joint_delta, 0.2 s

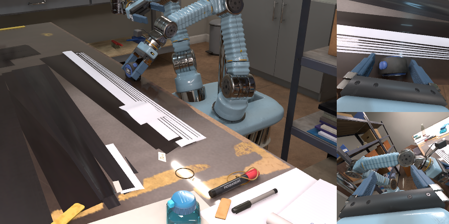R joints -50 -8 -38 107 61 88 103, 321 -61 212, -25 97 -7, 92 22 -31, 94. L joints -107 42 -99 115 34 31 163, 504 58 30, 71 -8 -70, -12 -99 -1, 94. Torso joints 255. Camera 1118 1307 528, -48 -76 -44, -84 54 -2

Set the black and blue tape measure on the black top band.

R500500500500500501500500 L500501499501504499496500
